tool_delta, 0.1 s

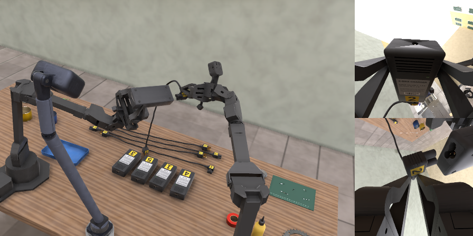R 88 592 1074, -73 24 64, -68 -35 -64, 9. L -64 591 978, 53 -80 -29, 39 53 -75, 65. Camera 1072, 6 56 83, 99 -10 0

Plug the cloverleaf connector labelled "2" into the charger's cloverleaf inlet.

R500500500500500500491 L500500500500500500494
